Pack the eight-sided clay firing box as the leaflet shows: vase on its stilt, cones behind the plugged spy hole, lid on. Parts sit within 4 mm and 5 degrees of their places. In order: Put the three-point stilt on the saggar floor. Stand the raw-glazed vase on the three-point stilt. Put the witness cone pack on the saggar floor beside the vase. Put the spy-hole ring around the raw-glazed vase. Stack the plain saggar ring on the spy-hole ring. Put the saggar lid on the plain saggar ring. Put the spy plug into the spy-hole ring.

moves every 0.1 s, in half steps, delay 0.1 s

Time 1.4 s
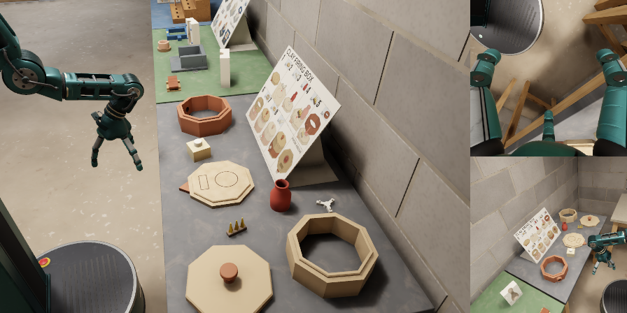C537 R405673476500600500592500539148t500416653i573542653m427542653e369588453

hold
R504500502502496496500t500506500i495497500m505497500
R510498505509488489500t500512500i490494500m510494500
R515500508516474480500i490494500m510494500
R521504512521460470500t500509500i491495500m509495500
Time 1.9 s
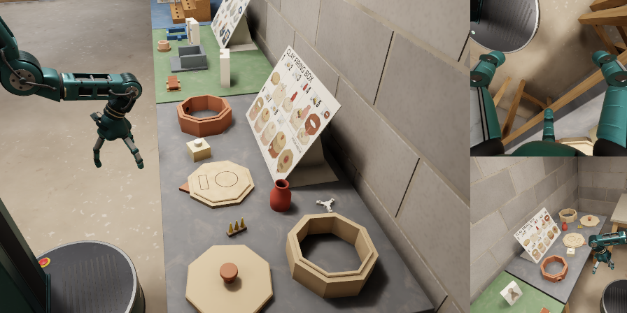C537 R408672477507600506588491546131t500426653i564537653m436537653e366589451

R525504515522450466500t500506500i491495500m509495500
R526498517522446466500t500505500i491495500m509495500
R526492517517442468500t500505500i491495500m509495500
R524486517511440469500t500507500i491495500m509495500
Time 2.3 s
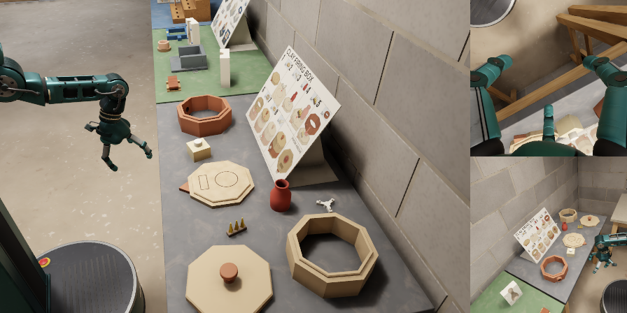C537 R413672481524593527560464572111t500433653i554531653m446531653e357590446

R522480516505436474500t500508500i490495500m510495500
R520476516498434478500t500508500i490494500m510494500
R524470517489434487500t500508500i490494500m510494500
R530462517482436496500t500508500i490494500m510494500
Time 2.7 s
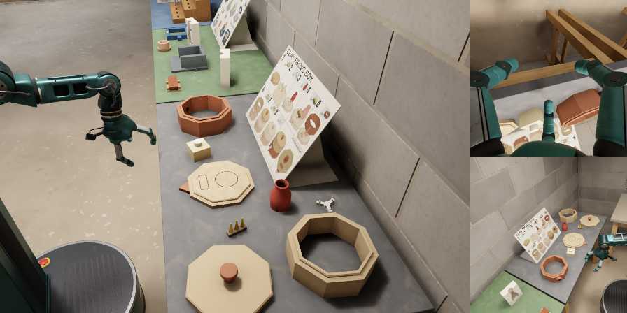C537 R418667485522590537515459590087t500443653i543525653m457525653e354591445

R538448522477438506500t500508500i490494500m510494500
R538438526475438513500t500508500i489494500m511494500
R539434532477436512500t500511500i489494500m511494500
R535438532485434507500t500512500i495497500m505497500
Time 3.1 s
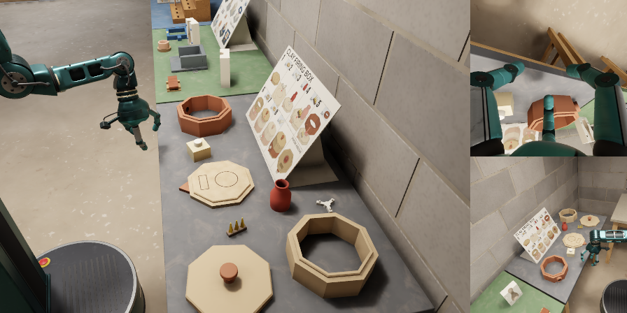C537 R425655490501596527475474593062t500453653i531518653m469518653e366589453

R531444527492432499500t500512500i495497500m505497500
R530450523495430493500t500512500
R530454521495430489500t500509497i486492495m514492495
R532454521495432489500t500502500i499500500m501500500
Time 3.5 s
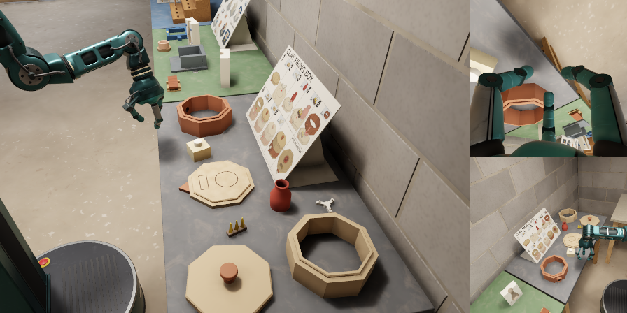C537 R432645495492598520433480571043t500468652i525514652m475514652e371587457

R538448524495432489500t500505499i496497498m504497498
R539442528495432491500t500501501i506503502m494503502
R537438530495432493500
R535436530494432495500
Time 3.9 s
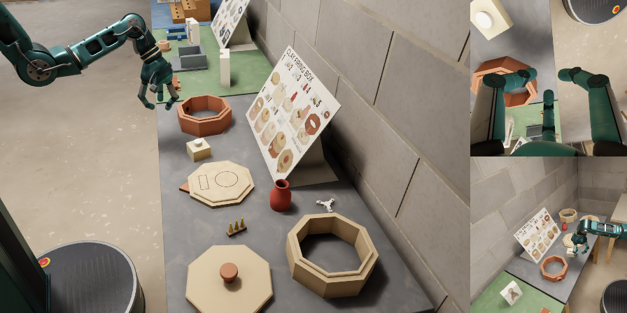C537 R440631501490599510404487526041t500470652i525514652m475514652e376586461

R533436528495432493500
R531438527495432489500
R528448525495436487500
R526458521495444485500
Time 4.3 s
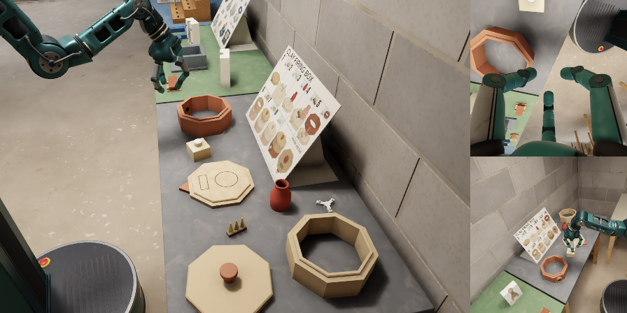C537 R446621505493600503401494485043t500470652i526515653m474515653e381583464

R521472514495458487500
R515488510497472490500
R507500507498484496500
R504502502500494498500
